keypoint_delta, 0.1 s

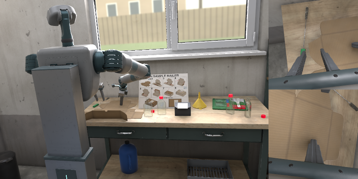R -170 673 1997, -18 92 34, 18 -31 93, 0. L -360 626 2030, 12 95 30, 97 -6 -22, 53. Base. Camera 690, -2 26 96, 100 8 0

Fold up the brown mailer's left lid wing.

R500510500500502494501499503 L464514514479510501469494497 B500500500
